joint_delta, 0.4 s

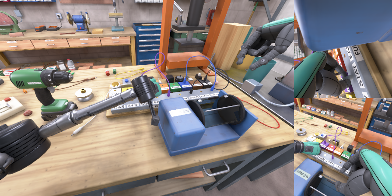R joints 137 87 -101 105 121 -77 17, 433 -304 283, -14 46 -88, 96 29 0, 11, tips 15 28 124, 15 65 126, 6 44 74, -10 41 66, -22 39 60. L joints 70 19 -70 102 20 -78 -5, 570 -29 68, 61 41 -68, -49 87 9, 0, tips 18 -37 124, 16 -57 125, 7 -45 63, -10 -43 56, -22 -42 51. Torso joints 246. Base. Head -4 33. Camera 143 -6 408, 77 -5 -64, -6 -100 1

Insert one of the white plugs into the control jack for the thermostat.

R500500500500500501500501t500500500i500500500m500500500r500500499l501500500 L499501499508486500506502t500503500i500497500m500500500r500500500l500500500 B500500500
